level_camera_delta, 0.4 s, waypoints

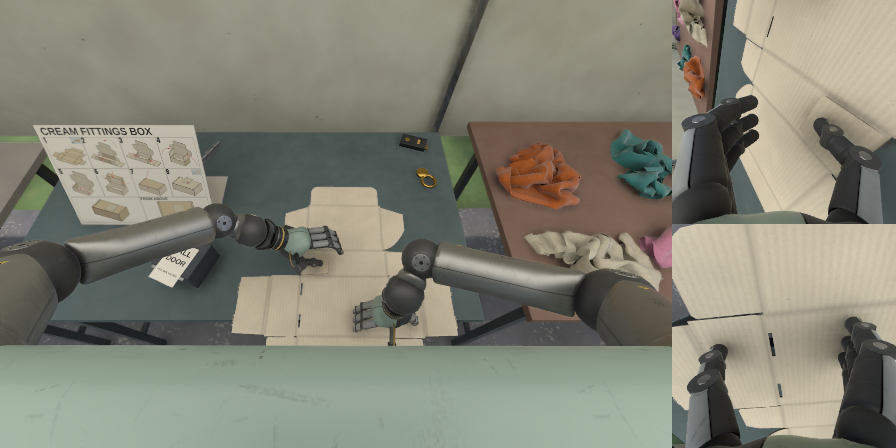R 128 797 169, -1 100 0, -100 -1 3, 126, tips 0 -77 144, 23 75 146, 0 75 146, -23 75 146. L -23 755 341, 74 67 6, -62 72 -33, 65, tips 0 45 145, 23 -38 146, 0 -38 146, -23 -38 146. Base. Head 0 60. Camera 1613, 0 87 50, 100 0 0

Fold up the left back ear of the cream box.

R501509500499500502493t500512505i500497502m500498501r500497502 L504507499500500500499t500499500i500500500m500500500r500500500 B500500500
